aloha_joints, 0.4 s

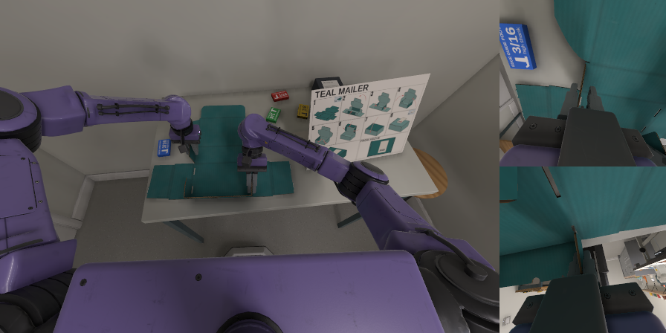R joints 53 15 109 80 -37 -139 120, 369 -19 52, -64 3 -77, -5 -100 0, 7. L joints 108 30 42 88 -52 -65 61, 535 205 56, -2 3 -100, -3 -100 -3, 22. Torso joints 778. Base. Head -2 61. Camera 114 -2 676, 48 -2 -88, -4 -100 0
[1.884, 0.525, 0.740, 1.544, -0.909, -1.141, 1.065, 0.23, 0.919, 0.268, 1.910, 1.388, -0.647, -2.429, 2.092, 0.07, 0.778, 0.000, 0.000, 0.000, -0.038, 1.069]

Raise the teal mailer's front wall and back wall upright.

[1.638, 0.289, 0.825, 0.933, -0.319, -1.741, 0.906, 0.23, 0.917, 0.266, 1.908, 1.384, -0.651, -2.429, 2.093, 0.00, 0.778, 0.000, 0.000, 0.000, -0.035, 1.068]
